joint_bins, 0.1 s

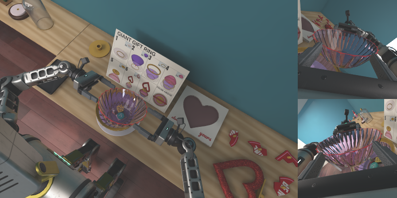R joints 83 71 -94 107 1 55 -71, 403 -136 1044, -1 100 0, 86 1 -51, 110. L joints 41 55 -42 114 -37 46 -39, 398 67 1045, 2 -100 -1, -86 -2 50, 110. Torso joints 358. Base. Camera 242 -219 1741, 33 15 -93, 56 -83 6

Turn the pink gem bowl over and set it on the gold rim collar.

132 127 122 128 131 127 139 255 130 131 124 127 133 128 138 255 129 128 128 128
